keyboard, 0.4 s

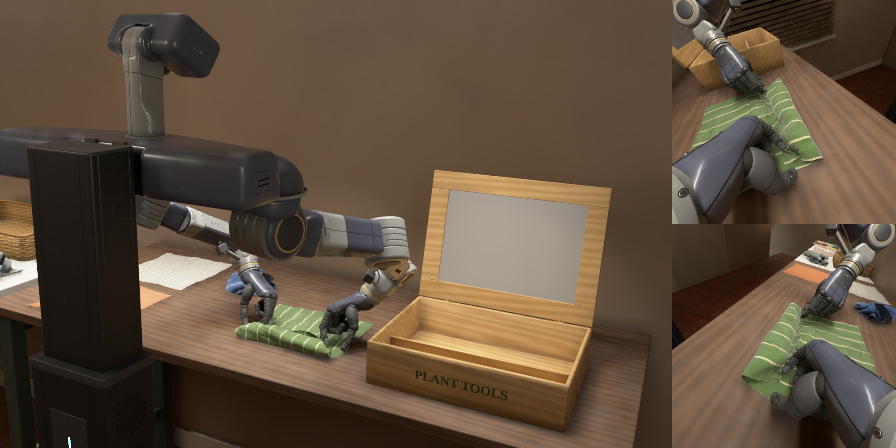R 15 700 1547, -19 91 -36, -89 0 46, 18, tips 15 25 124, 15 72 124, 6 44 73, -10 41 64, -21 39 58. L -196 700 1656, -19 91 -36, -89 0 46, 17, tips 15 -25 124, 15 -72 125, 6 -43 72, -10 -41 64, -22 -39 58. Base. Camera 1538, 1 25 97, 100 -2 0

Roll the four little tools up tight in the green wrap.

R> d1 x3 index 0 -5 1 middle 0 0 1 ring 0 -1 1 little 0 0 2 L> a1 w1 x2 index 0 4 0 middle 0 0 1 ring 0 1 2 little 0 0 1
